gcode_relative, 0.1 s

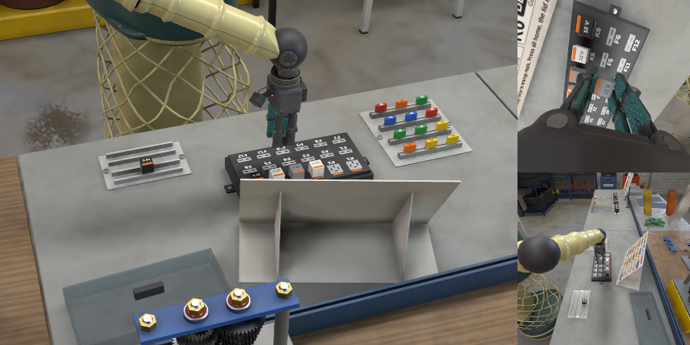R 722 -133 130, -1 -1 -100, -96 27 1, 27. Base. Camera 1934 -1039 1336, -62 43 -66, 56 83 2

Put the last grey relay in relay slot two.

G91 G1 X17.5 Y20.4 Z-2.8 A0.3 B-0.1 C0.3 S0.0
